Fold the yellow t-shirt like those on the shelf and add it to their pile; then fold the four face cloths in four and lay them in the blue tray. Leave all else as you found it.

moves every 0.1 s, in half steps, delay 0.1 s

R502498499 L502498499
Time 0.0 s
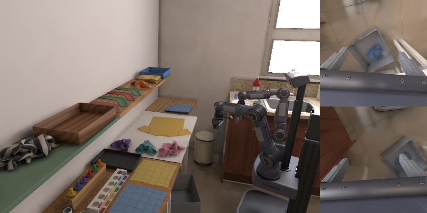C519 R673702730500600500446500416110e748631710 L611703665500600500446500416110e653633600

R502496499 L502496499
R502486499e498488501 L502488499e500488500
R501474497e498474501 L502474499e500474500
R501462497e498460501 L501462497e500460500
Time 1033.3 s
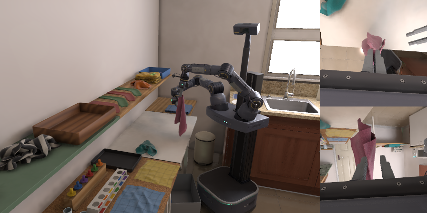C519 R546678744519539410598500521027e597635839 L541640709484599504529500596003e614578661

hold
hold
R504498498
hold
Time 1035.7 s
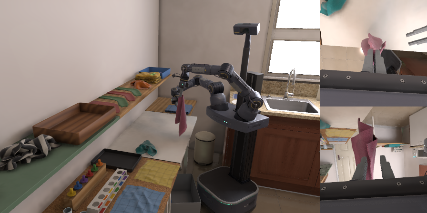C519 R546678744519539410598500521027e597635839 L541640709484599504529500596003e614578661

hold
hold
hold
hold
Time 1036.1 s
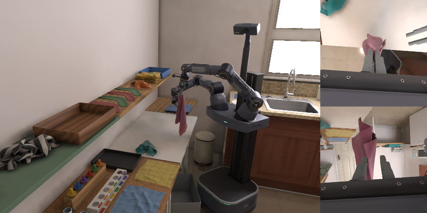C519 R546678744519539410598500521027e597635839 L541640709484599504529500596003e614578661

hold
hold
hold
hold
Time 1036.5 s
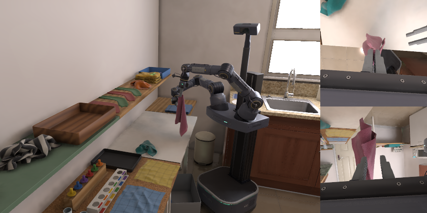C519 R546678744519539410598500521027e597635839 L541640709484599504529500596003e614578661

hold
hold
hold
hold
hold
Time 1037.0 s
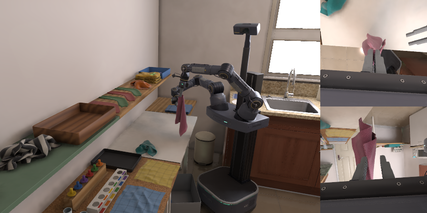C519 R546678744519539410598500521027e597635839 L541640709484599504529500596003e614578661

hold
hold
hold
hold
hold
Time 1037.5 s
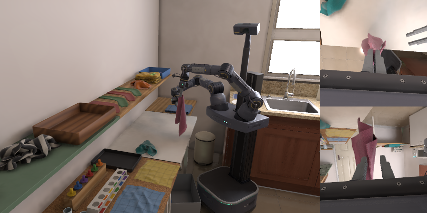C519 R546678744519539410598500521027e597635839 L541640709484599504529500596003e614578661

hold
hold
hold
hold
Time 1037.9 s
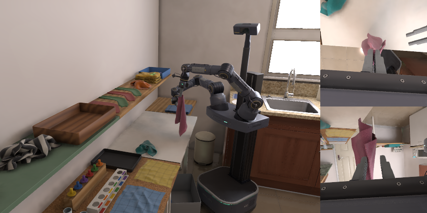C519 R546678744519539410598500521027e597635839 L541640709484599504529500596003e614578661

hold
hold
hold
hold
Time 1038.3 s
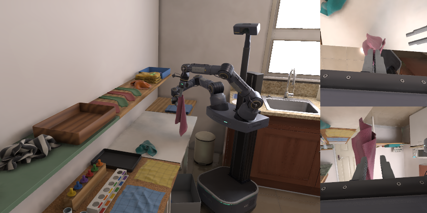C519 R546678744519539410598500521027e597635839 L541640709484599504529500596003e614578661

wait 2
R495502487500486500500
R487508475497472499500
R480510469497464499500e408512457
R481510471497464499500e406502449
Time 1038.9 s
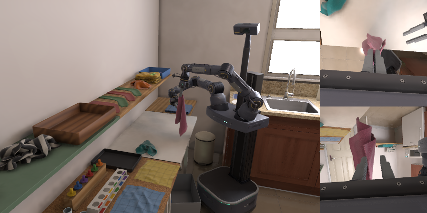C519 R543680739536537415592500539027e586637834 L541640709484599504529500596003e614578661

R481508471497464499500e408504442
R483510470497466499500e415504438
R482510473497464499500e416504431
R483510470497466499500e424510430
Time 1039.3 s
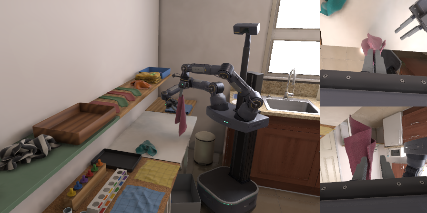C519 R539682735555535424581499558027e568637822 L541640709484599504529500596003e614579661

R501512462497480499500e457516455
R522516456498492501500e479512476
R530512463e495508493
R527506471e499510498
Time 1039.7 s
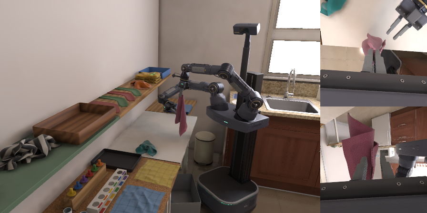C519 R542685726562534429575500566027e562640816 L541640709484599504529500596003e614578661

R522500475e500504500
R521500478
R521502478
R520500481 L504496500
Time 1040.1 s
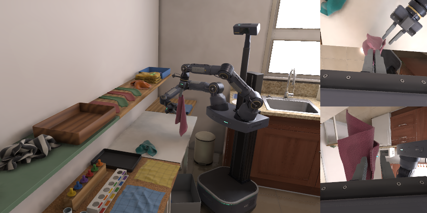C519 R545685722562534429575500566027e562640816 L541640709484599504529500596003e614578661

R514500487
hold
hold
hold
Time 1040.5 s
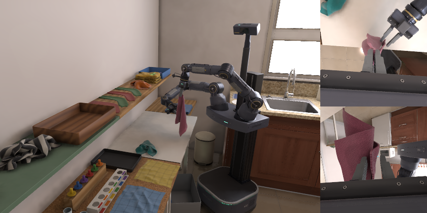C519 R546686720562534429575500566027e562641815 L541640709484599504529500596003e615578661

hold
hold
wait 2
R502498499500500500473
hold
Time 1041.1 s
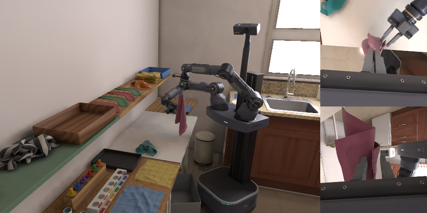C519 R546686721562534429575500566027e562641815 L541640709484599504529500596003e615578661

hold
hold
hold
hold
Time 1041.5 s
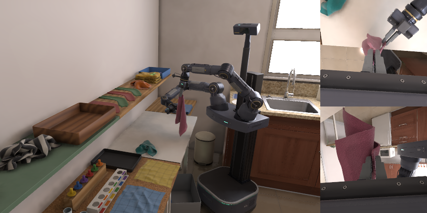C519 R546686720562534429575500566003e562641815 L541640709484599504529500596003e615578661

hold
hold
hold
hold
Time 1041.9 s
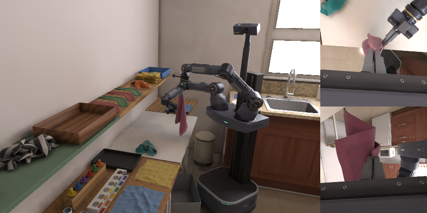C519 R546686720562534429575500566003e562641815 L541640709484599504529500596003e615578661

hold
hold
hold
R525492507507510506500 L521500493500486500500
R544486516514520512500 L539500490499470498500
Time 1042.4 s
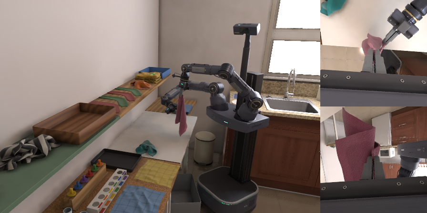C519 R547685721560535428577500564003e564639817 L542640709484599504525500597003e615578660

R547482523519528514500 L545498487499462498500
R534484524518528512500 L533498490502462499500
R522486526520528511500 L521502489502460499500
R518486527520528511500 L519502490499460498500
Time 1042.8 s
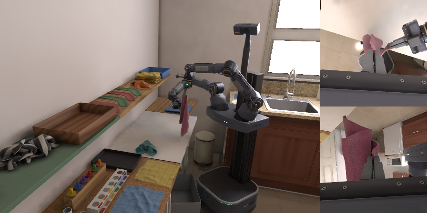C519 R555682726541550424588500548003e576625828 L548640707484599500498500600003e620573659

R514484529519526509500 L518502492499460498500
R513484529519524509500 L517504495500462500500
R508486529521516508500 L517506495500460500500
R505486528521508508500 L517506495499462498500
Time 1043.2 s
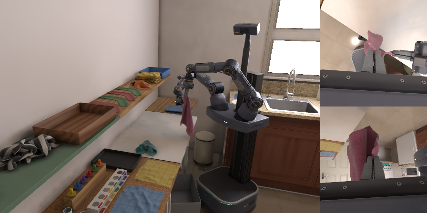C519 R557679733525565428594500533003e587610830 L552641705486599495467500595003e622571661

R502486530520502507500e518432481 L514506496499462498500
R500486530522500506500e517434478 L513508499502462499500
R499486529522498506500 L514510498502462499500
R497486528521500508500 L514512498500460500500
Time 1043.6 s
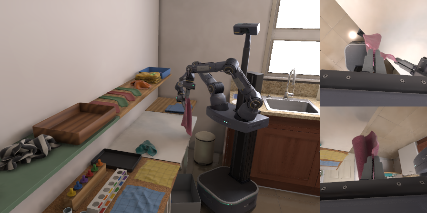C519 R557677738522575437594500533003e590597826 L554643705488599493446500584003e623570664

R495486528521500508500 L513512501500462500500
R493486529521500508500 L514514503500462500500
R490486528523500508500 L513516501502460499500
R489488526520500507500 L513516501502462499500
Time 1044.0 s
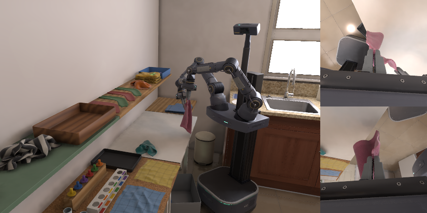C519 R554674745517586451594500533003e594586821 L556647705491599490423500564003e623569666

R489490524520500507500 L514518503502462499500
R487490525521502508500 L515520504500462500500
R487490525523502508500 L513520505500462500500
R487488525523500508500 L514520507502462499500
